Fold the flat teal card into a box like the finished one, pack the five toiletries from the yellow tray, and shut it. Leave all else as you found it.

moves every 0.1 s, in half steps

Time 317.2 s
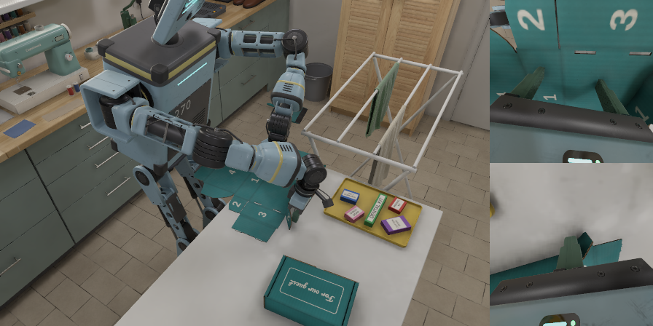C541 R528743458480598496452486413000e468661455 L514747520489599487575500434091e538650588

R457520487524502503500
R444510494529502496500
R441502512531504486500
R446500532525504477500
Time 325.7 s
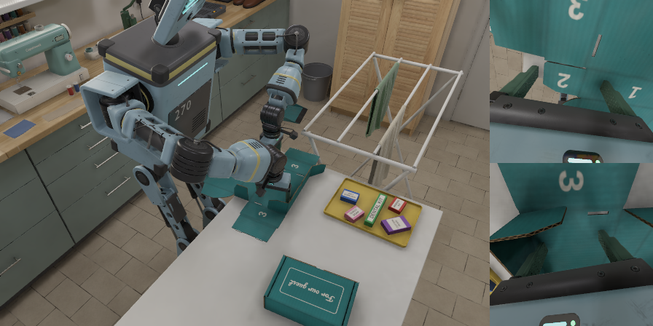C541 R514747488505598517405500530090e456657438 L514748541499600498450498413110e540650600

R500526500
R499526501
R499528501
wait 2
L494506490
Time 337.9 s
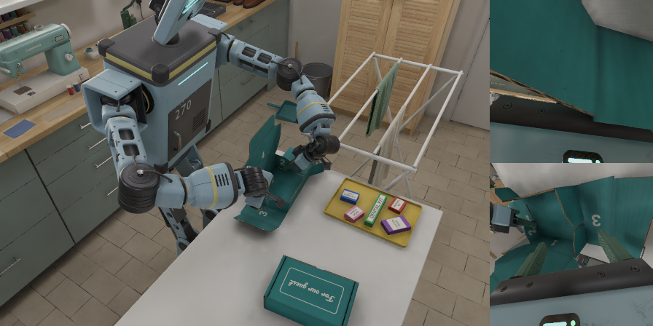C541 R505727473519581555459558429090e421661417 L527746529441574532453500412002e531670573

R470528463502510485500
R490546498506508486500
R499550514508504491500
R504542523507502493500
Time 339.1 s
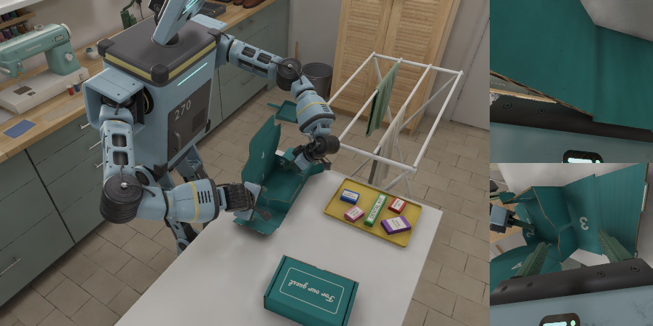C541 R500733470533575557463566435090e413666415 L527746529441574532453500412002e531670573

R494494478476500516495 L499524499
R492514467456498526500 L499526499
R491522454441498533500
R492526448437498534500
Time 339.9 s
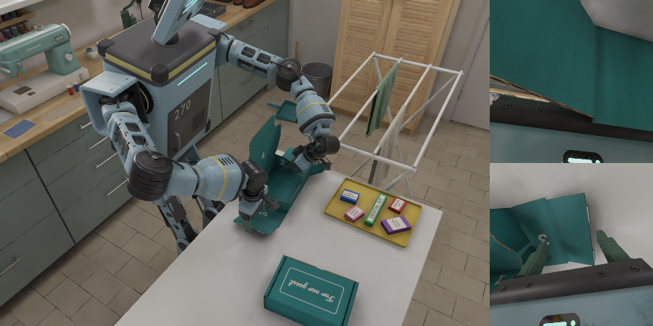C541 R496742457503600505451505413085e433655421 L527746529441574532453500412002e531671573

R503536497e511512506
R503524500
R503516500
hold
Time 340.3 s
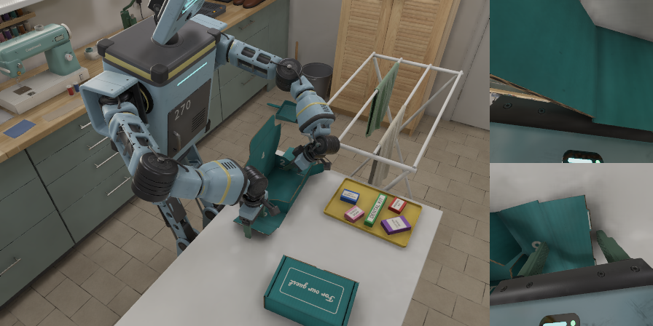C541 R496747457502600503451504413085e435656422 L527746529441574532453500412002e531671573

hold
R504492504
R508478509
R509478510
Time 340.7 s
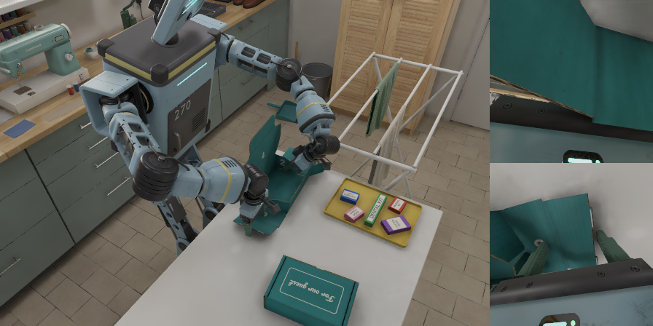C541 R497745458502600504451504413085e435655422 L527746529441574532453500412002e531671573

R511490512
R510494515
R510490515503500500500
R513480521506500498500
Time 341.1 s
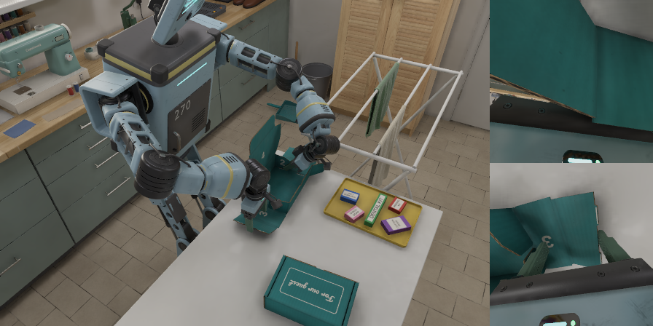C541 R498743460502600504451504413086e437654423 L527746529441574532453500412002e531671573

R517474525509500495500
R518468529515500492500
R519466531519500491500
R521464532523500487500
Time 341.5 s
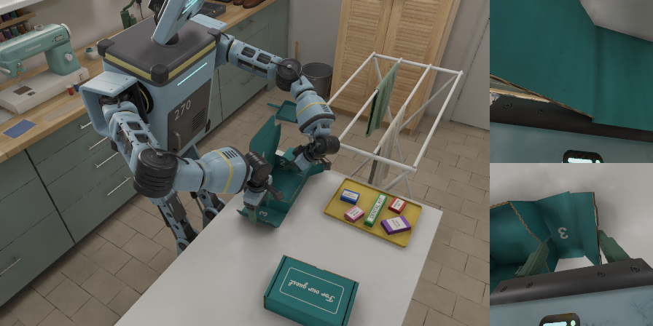C541 R501736466507599513452515414085e436653422 L527746529441574532453500412002e531671573

R522462534526500487500
R523454538530498492500
R526446541533496498500
R530450549533494501500e511504506
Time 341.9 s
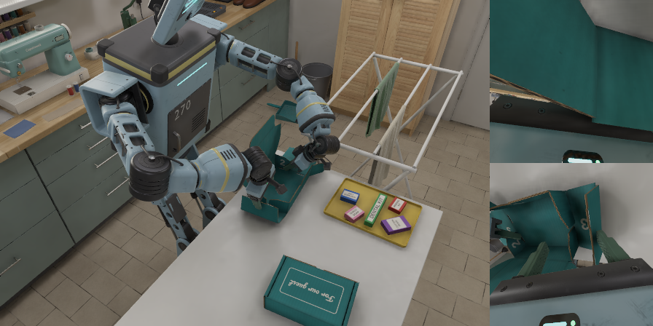C541 R505726474513593534454535418085e433654421 L527746529441574532453500412002e531671573

R532462552531492499500e521510511
R532476552527494497500
R529488544521496497500
R520502528514498498500
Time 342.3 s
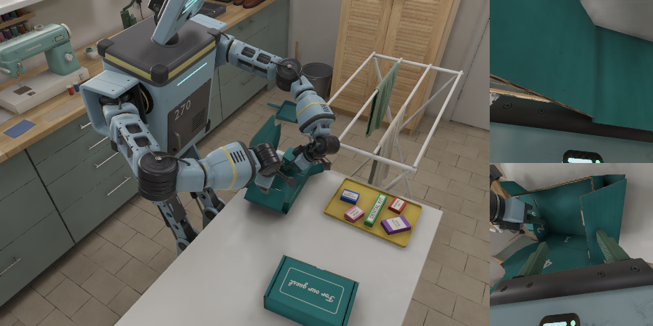C541 R512719485512585552458551425085e437657423 L527746529441574532453500412002e531671573

R507516507509500498500
R495526488
R489532475503500497500
R489534475506500498500
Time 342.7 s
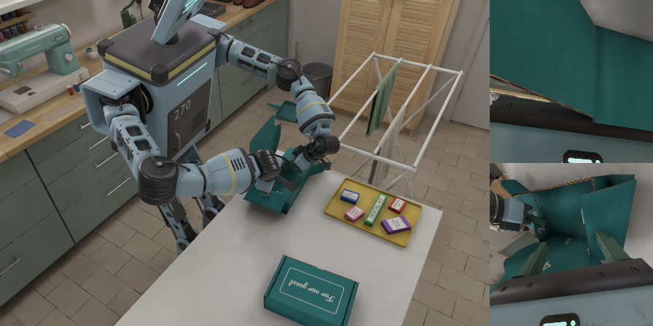C541 R511723484513583555460555427085e435661423 L527746529441574532453500412002e531671573

R493532483506500498500
R496522490
R492518485501500499506
R471508446500504494500
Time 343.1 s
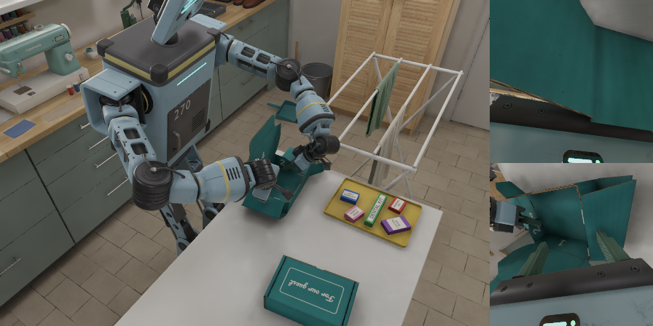C541 R509727480515581556460557428090e432663421 L527746529441574532453500412002e531671573

R449498409498508489500
R451506421500512484500
R470528463501512483500
R490546498506508486500
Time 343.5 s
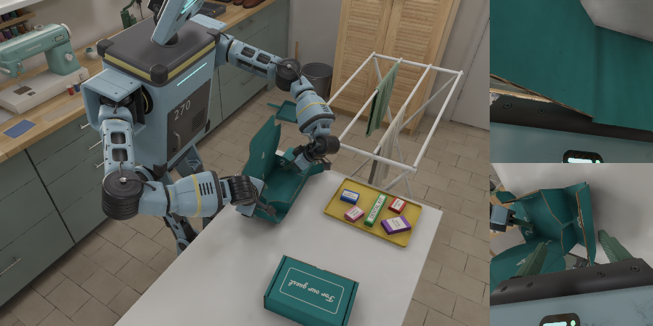C541 R499729466527580554461560430090e414664415 L527746529441574532453500412002e531671573

R502550514508504491500
R507542520509502495500
R510526520507500496500
R508514512e508506503
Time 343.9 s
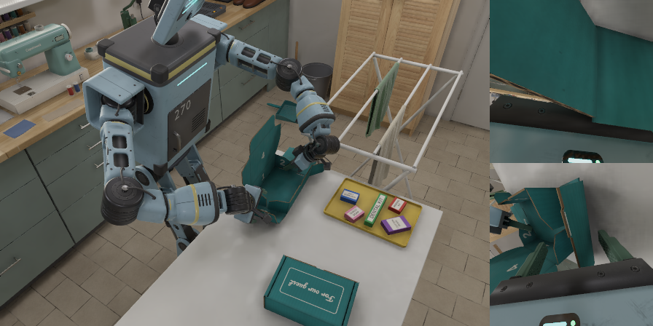C541 R500737470532575558464566435090e413670416 L527746529441574532453500412002e531671573

Re506498500
hold
hold
hold
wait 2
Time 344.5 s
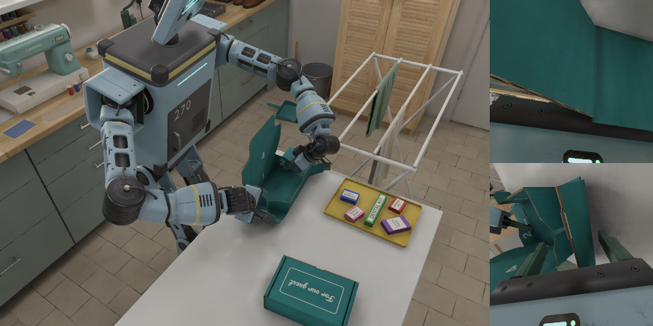C541 R500738471533574558464567435090e414670416 L527746529441574532453500412002e531671573

R503504497
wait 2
R503502500
hold
R502500506 L499522499
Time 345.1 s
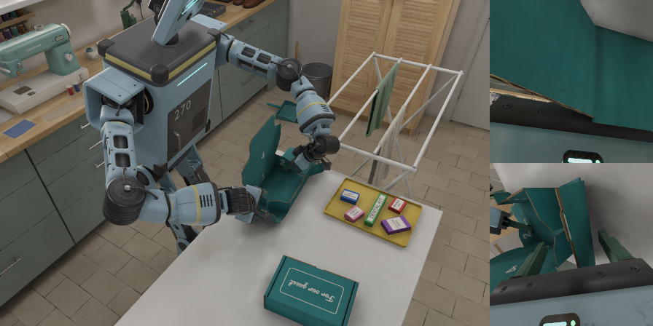C541 R501738471533574558464567435090e414670416 L527746529441574532453500412002e531671573

R502500514501500499500 L499516499495498494500
R503494521504498499500 L499512499495498491500
R503486521506498500500 L499506499495498491500
R504476520513494502500 L499504499
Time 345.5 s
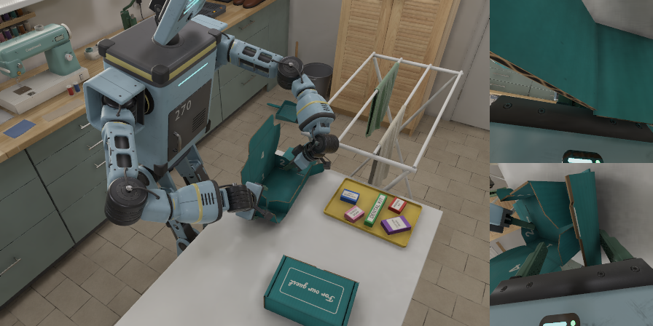C541 R501736474532573560465568436090e415670416 L527746529443576531453500412002e532669575

R506468516520486504500
R509466516527480506500
R512470516532476506500
R510478518535476504500
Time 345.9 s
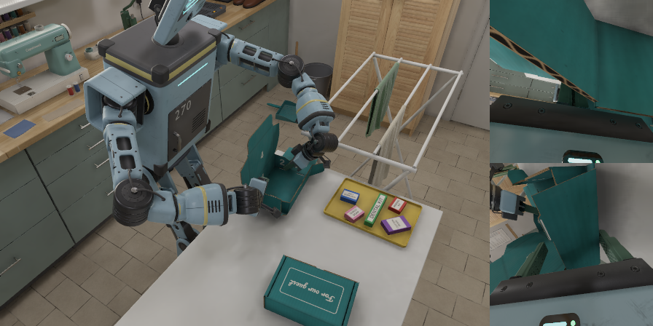C541 R503729478521562576470578445090e419674418 L527746528444577530453500412002e533668576

R512482519537476499500
R510488520536478498500
R509492519530480498500
R508496515519486497500
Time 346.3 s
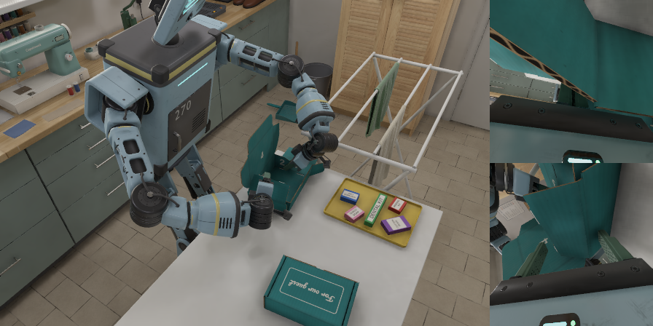C541 R505726481507541591479590462090e427682424 L527746528444577530453500412002e533669575

R505498509509494498500
hold
hold
R503504500500498500500
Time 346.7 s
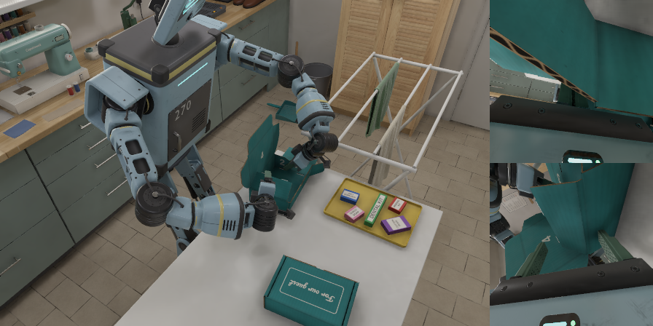C541 R505725482505537593481591464090e429683425 L527746528444577530453500412002e533669575

R506504498500498500470
hold
hold
L500506500499498499500
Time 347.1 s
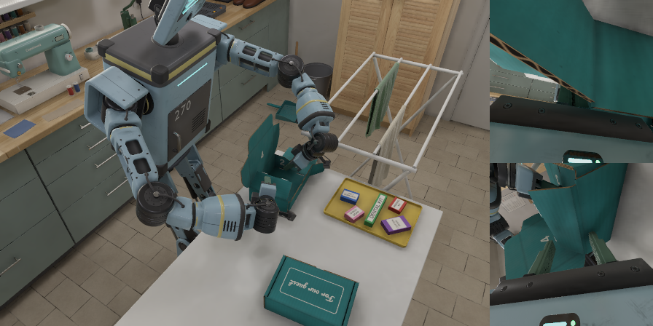C541 R505726481504538592481591464061e429683425 L527746528444577530453500412002e533669575

R504500510499498501495
R504506510488498508500
R503512513474500515491
R503520513458500522500
